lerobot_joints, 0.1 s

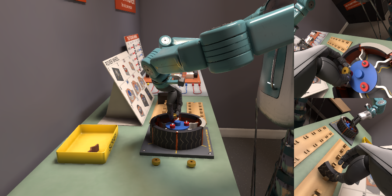R joints 51 46 -34 64 92 -91 -86, 493 -357 93, 0 0 -100, 1 100 0, 24, tips 15 27 125, 24 66 125, 7 66 125. L joints 78 23 -92 79 109 -59 -66, 449 25 80, 1 0 -100, 36 93 0, 17, tips 16 -31 124, 24 -63 125, 6 -63 125. Torso joints 341. Base. Camera 421 888 387, 13 -95 -27, -99 -13 -2
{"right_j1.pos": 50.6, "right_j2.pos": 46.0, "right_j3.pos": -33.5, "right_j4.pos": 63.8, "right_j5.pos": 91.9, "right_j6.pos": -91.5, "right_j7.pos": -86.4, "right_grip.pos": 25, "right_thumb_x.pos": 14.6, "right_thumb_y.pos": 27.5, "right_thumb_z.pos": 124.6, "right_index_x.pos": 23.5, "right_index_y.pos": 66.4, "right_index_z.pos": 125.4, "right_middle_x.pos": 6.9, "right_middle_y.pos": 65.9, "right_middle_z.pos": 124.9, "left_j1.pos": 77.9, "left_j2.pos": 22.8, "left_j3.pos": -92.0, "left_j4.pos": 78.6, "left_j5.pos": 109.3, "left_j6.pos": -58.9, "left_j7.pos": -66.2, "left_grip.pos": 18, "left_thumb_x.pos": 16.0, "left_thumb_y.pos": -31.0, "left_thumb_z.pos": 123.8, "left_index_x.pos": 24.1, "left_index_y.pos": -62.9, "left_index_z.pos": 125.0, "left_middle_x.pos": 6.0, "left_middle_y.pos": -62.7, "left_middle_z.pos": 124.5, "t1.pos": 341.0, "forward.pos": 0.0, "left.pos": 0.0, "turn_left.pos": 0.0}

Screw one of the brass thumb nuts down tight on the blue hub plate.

{"right_j1.pos": 50.6, "right_j2.pos": 46.0, "right_j3.pos": -33.5, "right_j4.pos": 63.6, "right_j5.pos": 91.9, "right_j6.pos": -91.5, "right_j7.pos": -86.6, "right_grip.pos": 25, "right_thumb_x.pos": 14.7, "right_thumb_y.pos": 27.6, "right_thumb_z.pos": 124.6, "right_index_x.pos": 23.5, "right_index_y.pos": 66.7, "right_index_z.pos": 125.4, "right_middle_x.pos": 6.9, "right_middle_y.pos": 65.8, "right_middle_z.pos": 125.0, "left_j1.pos": 78.0, "left_j2.pos": 11.7, "left_j3.pos": -89.8, "left_j4.pos": 61.1, "left_j5.pos": 113.6, "left_j6.pos": -79.9, "left_j7.pos": -95.8, "left_grip.pos": 2, "left_thumb_x.pos": 16.3, "left_thumb_y.pos": -44.2, "left_thumb_z.pos": 119.6, "left_index_x.pos": 22.7, "left_index_y.pos": -56.6, "left_index_z.pos": 123.0, "left_middle_x.pos": 5.8, "left_middle_y.pos": -56.2, "left_middle_z.pos": 121.9, "t1.pos": 341.0, "forward.pos": 0.1, "left.pos": 0.0, "turn_left.pos": 0.0}
